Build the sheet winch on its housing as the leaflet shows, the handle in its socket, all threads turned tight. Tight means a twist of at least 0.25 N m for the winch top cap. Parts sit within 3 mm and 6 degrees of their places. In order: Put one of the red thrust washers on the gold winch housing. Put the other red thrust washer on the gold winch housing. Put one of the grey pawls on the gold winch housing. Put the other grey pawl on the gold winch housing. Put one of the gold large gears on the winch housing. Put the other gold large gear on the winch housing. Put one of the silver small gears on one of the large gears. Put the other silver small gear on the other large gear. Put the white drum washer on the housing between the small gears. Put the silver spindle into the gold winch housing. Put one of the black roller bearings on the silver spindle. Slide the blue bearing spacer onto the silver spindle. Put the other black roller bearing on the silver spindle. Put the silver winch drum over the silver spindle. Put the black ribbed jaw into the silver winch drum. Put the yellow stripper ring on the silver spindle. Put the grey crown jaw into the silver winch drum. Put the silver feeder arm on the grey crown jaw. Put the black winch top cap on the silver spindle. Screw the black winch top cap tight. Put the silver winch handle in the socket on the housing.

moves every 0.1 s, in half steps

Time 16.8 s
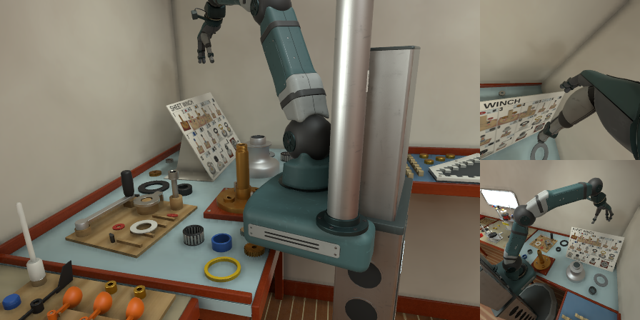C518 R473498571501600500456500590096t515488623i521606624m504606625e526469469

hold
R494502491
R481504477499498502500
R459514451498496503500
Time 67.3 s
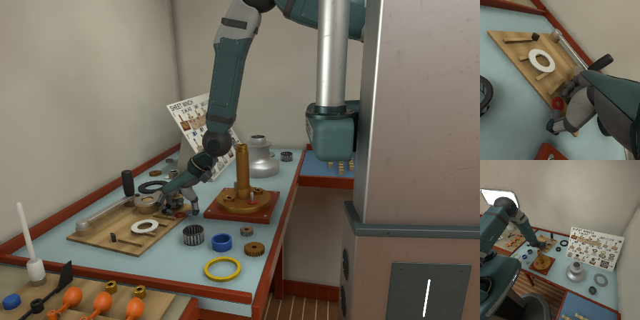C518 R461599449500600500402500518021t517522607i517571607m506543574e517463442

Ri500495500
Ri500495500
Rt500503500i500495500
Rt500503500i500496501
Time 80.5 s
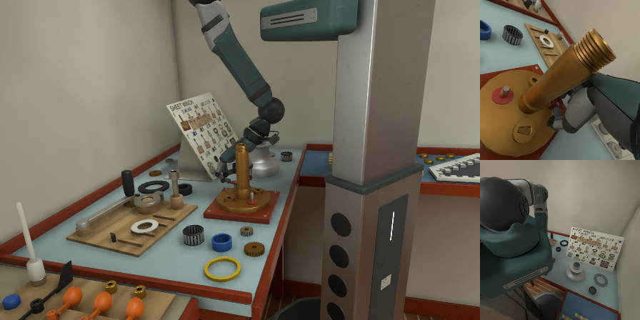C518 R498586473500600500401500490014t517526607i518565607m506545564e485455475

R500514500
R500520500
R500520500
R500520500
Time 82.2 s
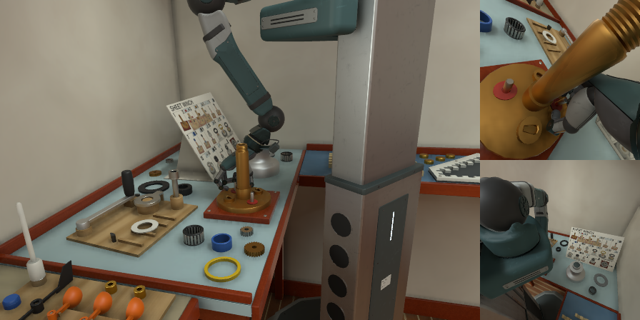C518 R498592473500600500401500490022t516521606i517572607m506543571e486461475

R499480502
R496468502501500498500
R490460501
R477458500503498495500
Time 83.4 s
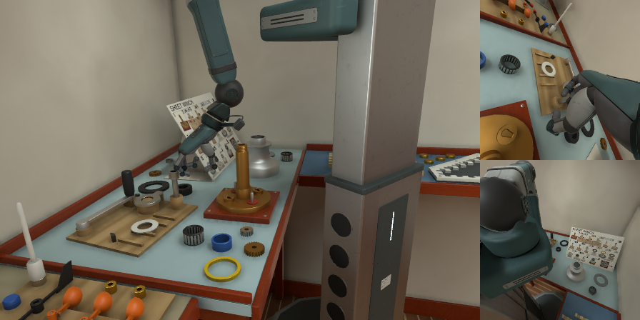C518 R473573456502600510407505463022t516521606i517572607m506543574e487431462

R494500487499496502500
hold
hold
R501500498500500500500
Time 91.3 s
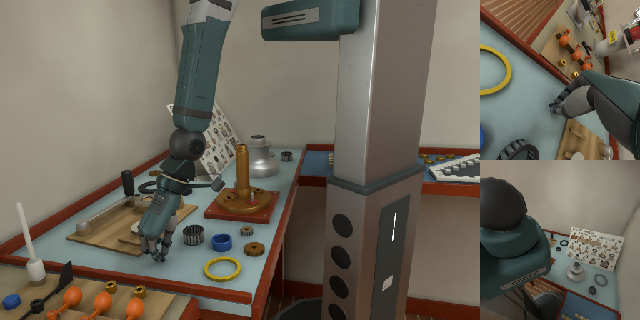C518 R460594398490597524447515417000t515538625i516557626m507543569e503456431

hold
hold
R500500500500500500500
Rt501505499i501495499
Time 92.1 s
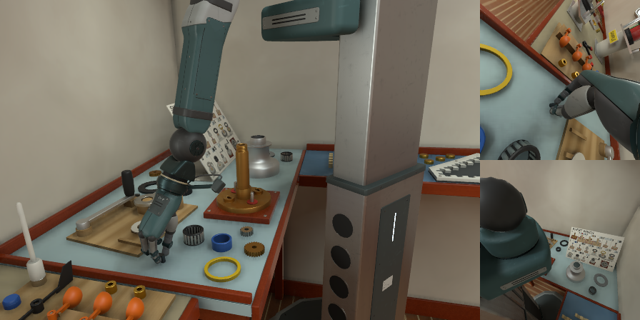C518 R460595398490597524447515417002t515535625i516559626m507543568e503456431

Rt500490499i499509499m500500502
R500500500t500493499i499506499
Rt500497500i500503500m500501503
R500498500m500500502
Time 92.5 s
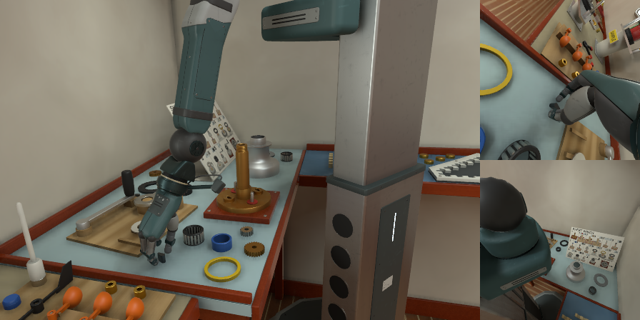C518 R460595398490597524447515417012t515528625i515566625m507544571e503456431

R500484500i500499500m500500502
R500470500501502498500m500500502
R502460501505504491500m500500502
R502456504509506485500
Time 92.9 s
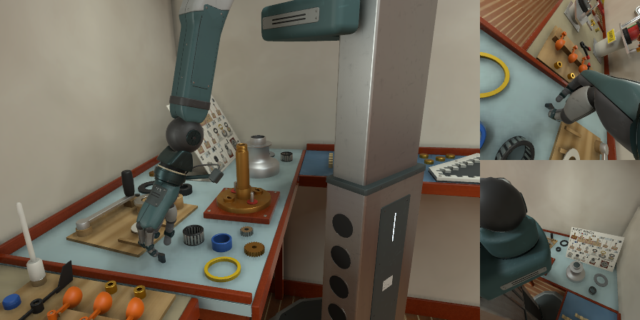C518 R461588398495596526446519418011t515528625i515565625m507543573e502451431

R504460505516510474500
R505470508521514466500
R509476512525518459500
R511476516527518460500
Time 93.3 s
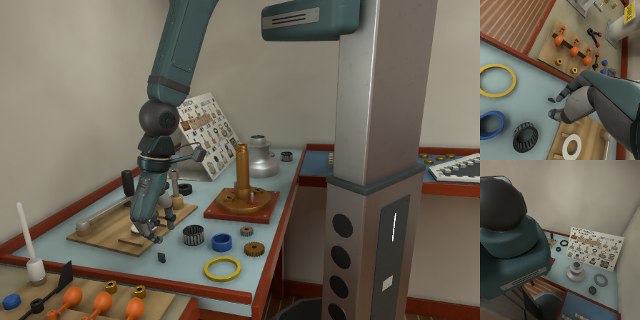C518 R463582401522589539446544429011t515529625i515565625m507543574e502446431

R511480516524516465500
R508486514519514474500
R504494509511508486500
hold
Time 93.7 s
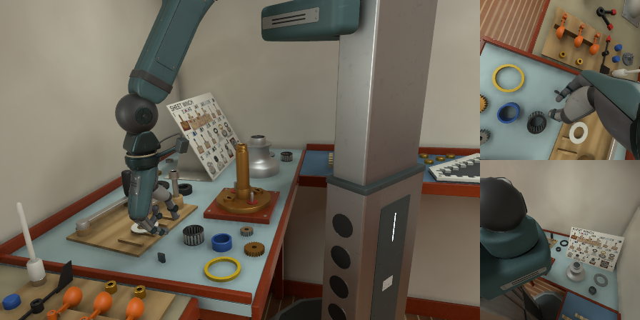C518 R465579403538580546449560438011t515529625i515565625m507543574e501450432

hold
R502500501500500500500
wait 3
R500502500
hold
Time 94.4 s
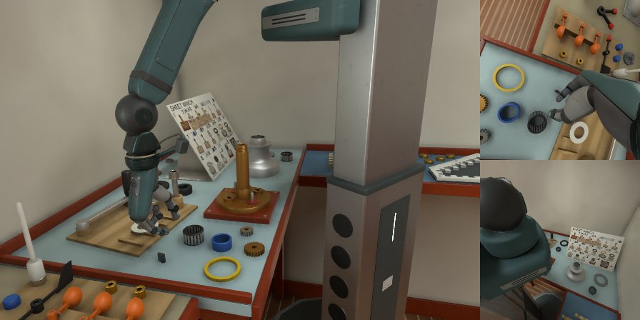C518 R465579403538580546449560438011t515529625i515565625m507543574e501450432

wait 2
Rt500499500i500502501m499500502
Rt500491501i500512502m499501511
Rt500476502i502525502m498510532
Rt500467499i502530499m498538546
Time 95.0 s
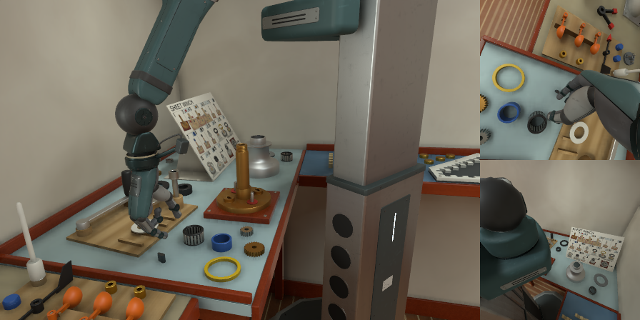C518 R465579403538580546449560438028t515519626i515578628m506544588e501451432

Rt501469497i504525497m498559537
Ri505517496m500551517
Rt500491498m500525502
Ri502504499m500510499
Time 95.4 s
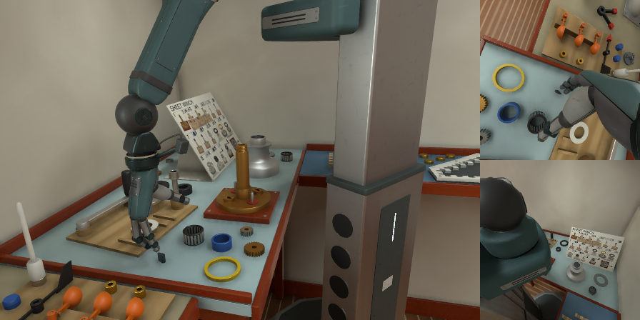C518 R465579403538580546449560438096t515489623i521605624m504602625e501451432

Rm500504500
R499504502500494500500
R495512504500482500500
R493522507500476500500
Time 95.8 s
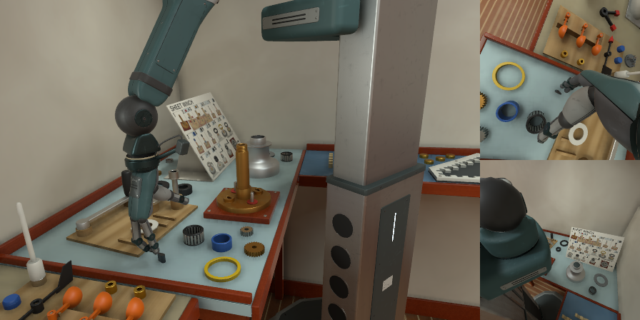C518 R465580404536580548452560436096t515488623i521606624m504606625e501452432

R494530506500480500500
R497532505500488500500
R499530502500494500500
R502520504
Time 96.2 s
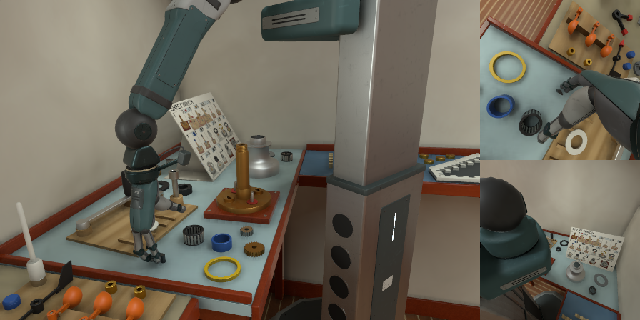C518 R463587405531580552459560431096t515488623i521606624m504606625e502460433

R506510506
R506502509500504500500
R508502510500510500500
R507502507500518500500m500501500
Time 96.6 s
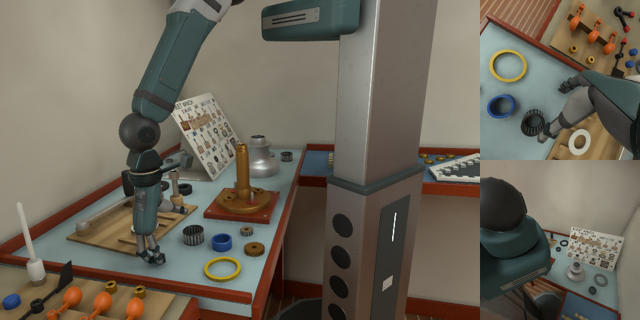C518 R465588406532580551457560432096t515488623i521606624m504606625e502459434

R510502504501528498500
R510500499501538498500
R513502498501548498500
R512502496500554500500m500501500
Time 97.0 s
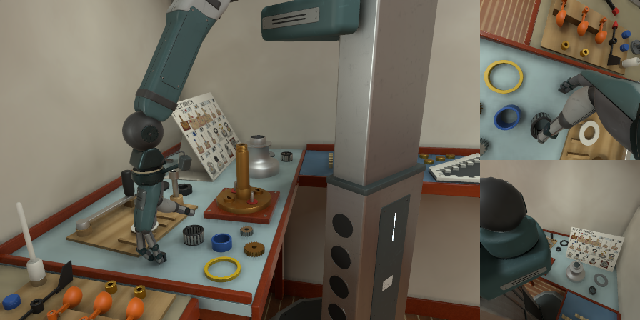C518 R467588405544580541442560445096t515488623i521606624m504606625e501458434

R512502496500556500500
R512502496501556498500
R511500493501556498500
R510500492501556498500m499502500
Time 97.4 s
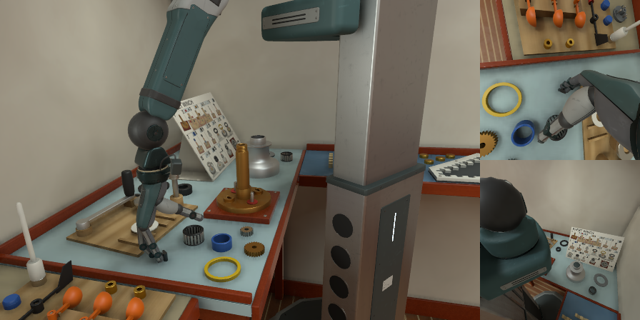C518 R469588403556580521425560472096t515488623i521606624m504606625e501456433

R510502492501556498500
R508502491500556500500
R508502491500556500500
R506502490501556498500
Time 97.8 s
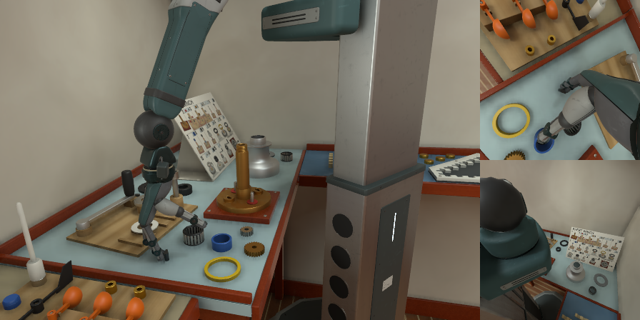C518 R471588400559580497420560504096t515488623i521606624m504606625e501454433

R505502489501556498500
R505502489501556498500
R505502489501556498500
R503502488501556498500
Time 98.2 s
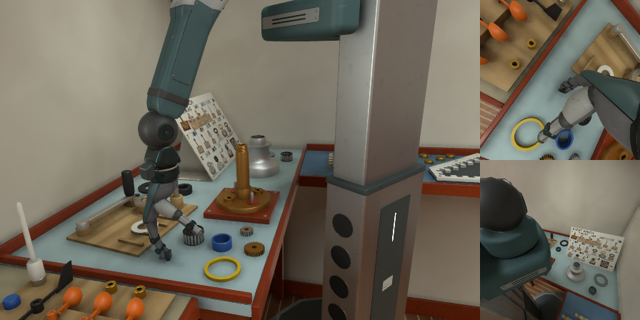C518 R471588397554580474428560535096t515488623i521606624m504606625e502453432

R501502487500556500500
R498502487500556500500
R497502489500556500500
R497502489501556498500
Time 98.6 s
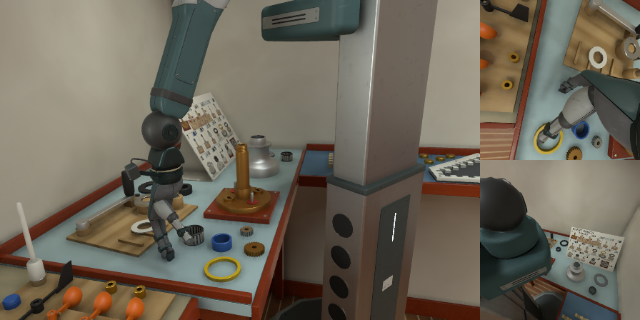C518 R470588394539580454447560560096t515488623i521606624m504606625e503452431

R497502489501556498500
R495502490500554500500
R494502491500552500500
R494502491500546500500
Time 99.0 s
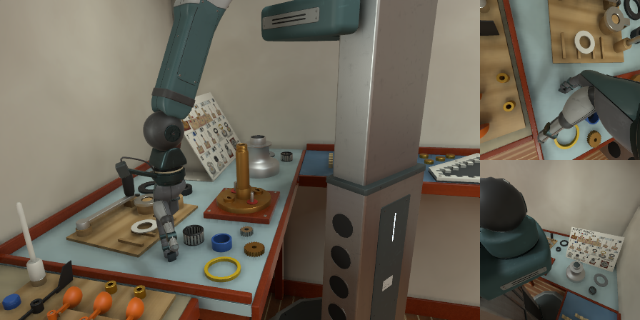C518 R468588391519580443474560576096t515488623i521606624m504607625e504453429

R495502492500538500500
R497502493500526500500
R498502492500516500500
R500502493499508502500m500501501
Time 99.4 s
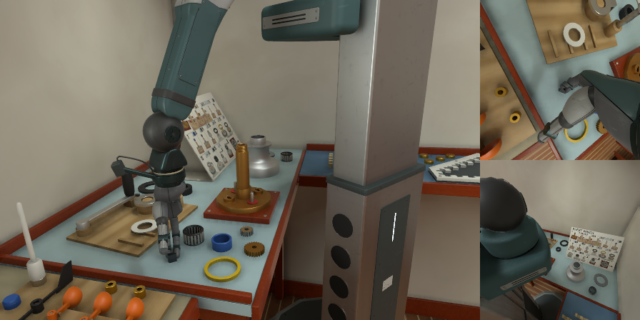C518 R466588390507580441491560579096t515488623i521606624m504607625e504453429

hold
R500502500
R500504504500500500500m500501500
R500498504
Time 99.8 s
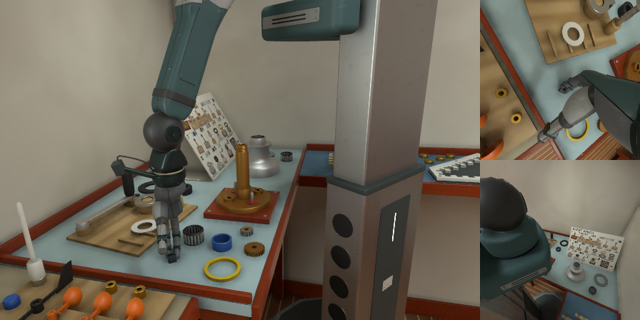C518 R466588390506580440492560580096t515488623i521606624m504605626e504453429

R501484503
R500470500
R500462500m500500499
R500468500
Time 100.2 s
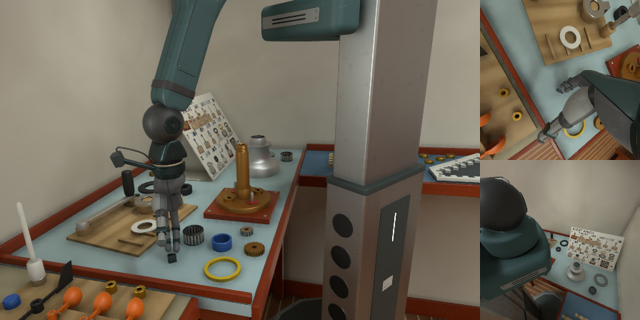C518 R466583390506580440492560579096t515488623i521606624m504607626e504448428

R500482500m500499500
hold
hold
hold
Ri499500500m500493500
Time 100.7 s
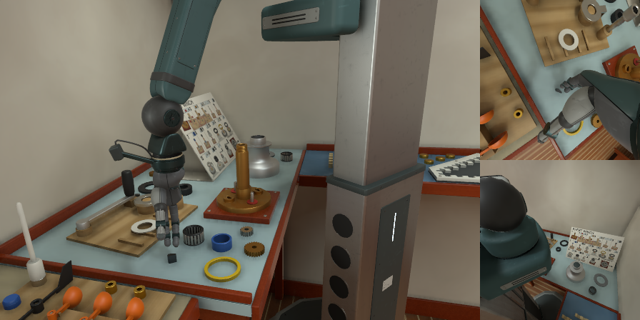C518 R466580390506580440492560579096t515488623i521606624m504606625e504445428

Ri497500500m500473495
Ri495499500m501445472
Rm502449455
Ri497500500m502471461
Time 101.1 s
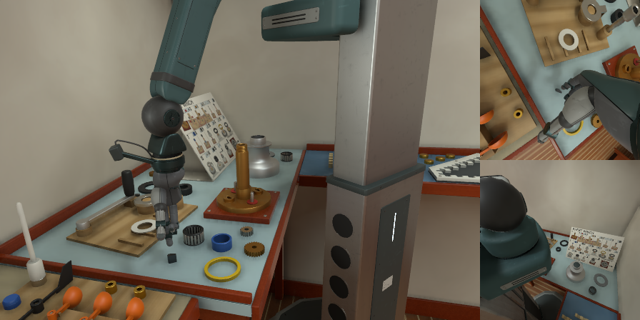C518 R466581390506580440492560579074t515488623i516606624m505547590e504445428

Rm501492480
Rm500498493
Rm500499494
R500500500500498500500t500505501i500495501
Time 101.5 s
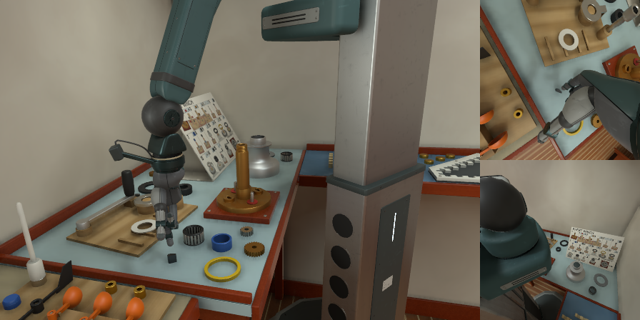C518 R466581390506580440492560579071t515488623i515604624m506544576e504445428

R501500503498488503500t500511501i500488501
R500500504495476509500t500514501i500487501
R499500509492464514500t500513500i500491499
R501500510492454516500t500512500i500491499
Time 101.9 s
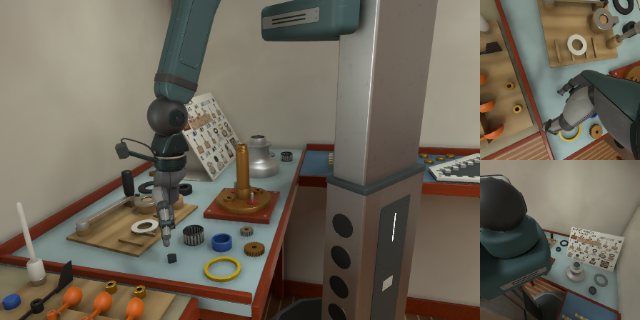C518 R466581392513578439472562573048t515504624i515589625m506544574e503444429

R501500510494450517500t500512500i500489500
R501500510495450520500t500513500i500487500
R501502510495450520500t500511500i500488500
R503502511496450521500t500509500i500488500
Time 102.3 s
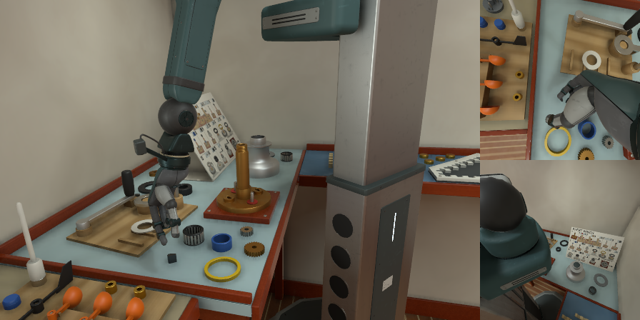C518 R467581394524578443440558554026t515518624i515574625m506544574e502442431

R503502511498450522500t500508500i500495500
R503502511500452523500t500502500i500496500
R503504511501452524500t500503500
R503504511503452525500t500501500i500497500
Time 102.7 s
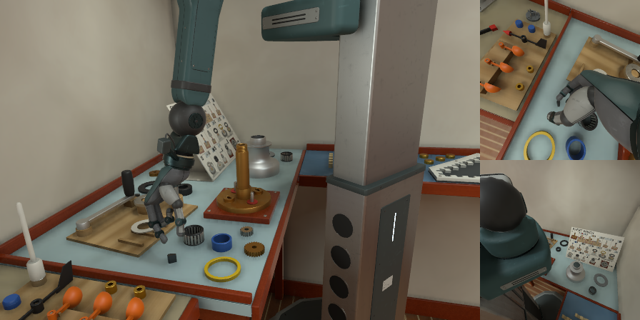C518 R467582396529583453416545529018t515523625i516569626m506544574e501442432

R503506514505454526500t500504499i500495499m500500498
R503506514504456528500t500502500i500498500m501500500
R504510512505456529500i499501500m500500501
R504512512507458530500
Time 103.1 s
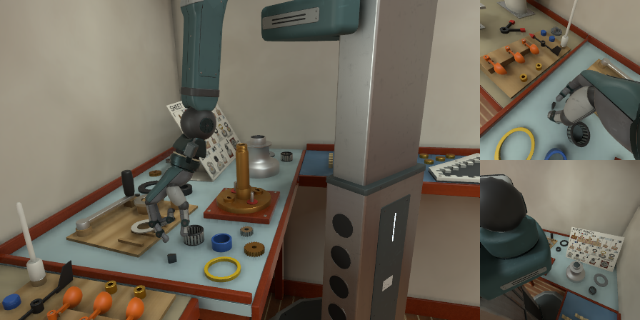C518 R468584400525591465404526500015t515526624i515567625m506543574e500444433

R503512511507464528500
R501512510505474522500
R501510506503486511500
hold
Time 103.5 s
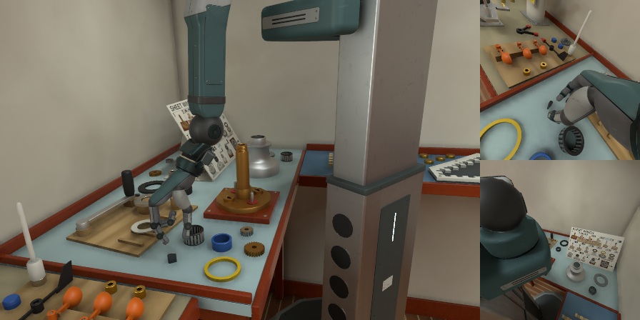C518 R468586402518594472402514485016t515526624i515568625m506544574e500447434

R500500500499500502500
hold
R502500501
R501502498
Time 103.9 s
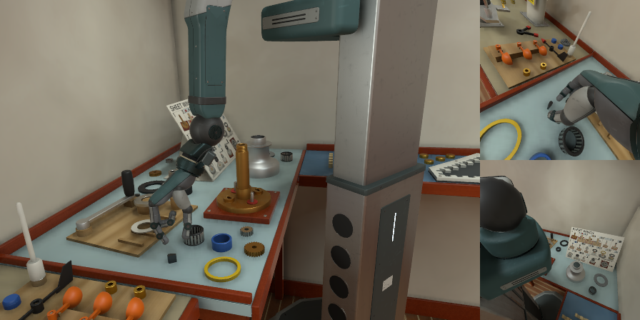C518 R468586401517594471402513485016t515526624i515568625m506544574e500447434

R495508490503496499500
R487518483504494500500
R488526485504494500500
R494530491
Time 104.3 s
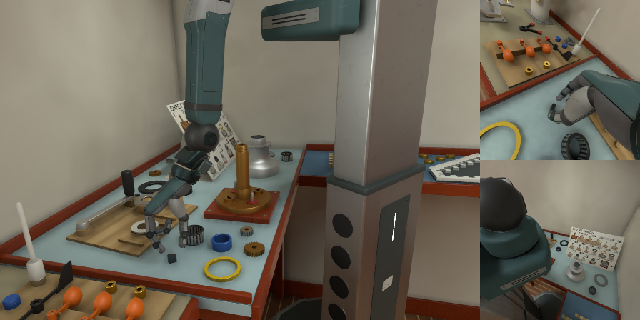C518 R466590399519595474403514482016t515526624i515568625m506544574e500451433

R498530496
R498526499
R499516502
hold
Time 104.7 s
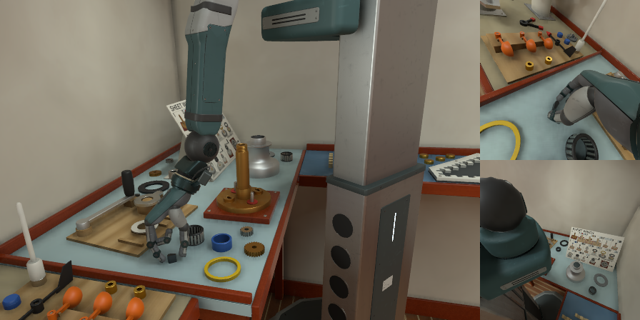C518 R466595399519595474403514482016t515526624i515568625m506544574e501456434

hold
Rt500505500i500495500
R500500500
Rt500505500i500495500
Rt500505500i501494500
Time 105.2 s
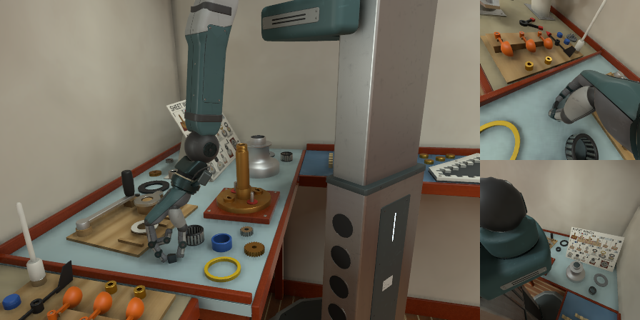C518 R466595399519595474403514482009t515530625i515564626m506544574e501457434

Rt500505500i501495500
Rt500501499i500498499
Rt501505498i501495498m500500498
Rm500500497
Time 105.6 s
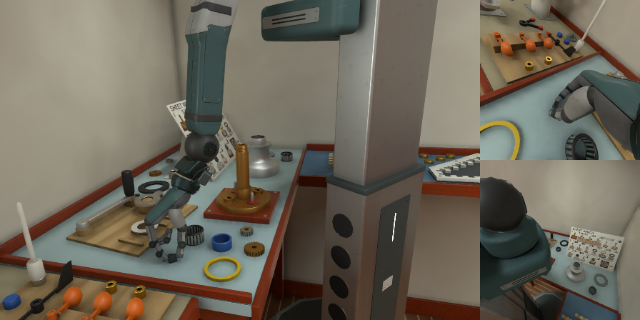C518 R466595399519595474403514482007t515531624i516562625m506544574e501457434

Rt501506499i501494499m500500497
Rm500500497
Rt500505499m500500497
Rm500500497
